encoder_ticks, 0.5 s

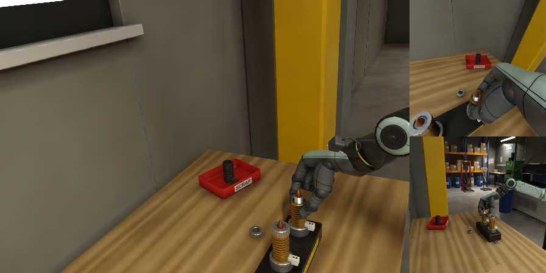R joints 30 -9 117 5 -64 34, 523 -182 113, 38 27 -88, 58 -82 0, 15, tips 21 32 148, 21 79 150, 8 54 76, -13 51 67. Torso joints 787. Base. Camera 403 431 553, 44 -81 -39, -90 -43 -11
2384,1950,3384,2108,1319,2439,15,21,32,148,21,79,150,8,54,76,-13,51,67,787,0,0,2048

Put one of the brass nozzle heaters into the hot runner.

2383,1967,3439,2105,1246,2447,30,19,20,148,20,90,150,8,53,84,-13,48,74,787,0,0,2048
